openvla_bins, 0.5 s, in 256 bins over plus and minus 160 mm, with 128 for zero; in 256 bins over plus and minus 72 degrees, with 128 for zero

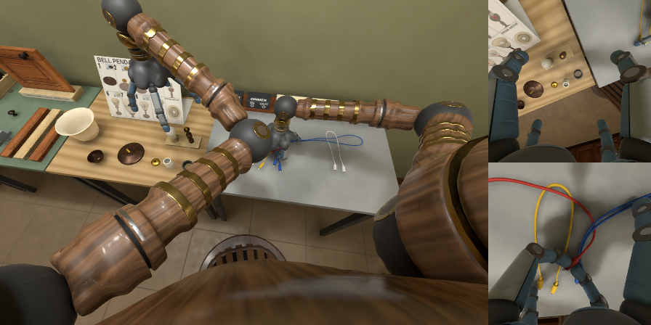R 140 -52 918, -1 48 88, 46 78 -42, 6, tips 0 -10 161, 137 0 164, 0 16 161, -124 0 174. L -276 -210 695, 0 48 88, 98 -16 9, 195, tips 0 110 179, 110 0 179, 0 -110 179, -110 0 179. Base. Camera 798, 0 -47 -88

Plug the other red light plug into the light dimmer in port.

89 108 116 128 138 147 0 128 128 128 119 128 133 128 128 128 131 128 129 128 128 128 128 128 128 255 128 128 128 128 128 128 128 128 128 128 128 128 128 128 128
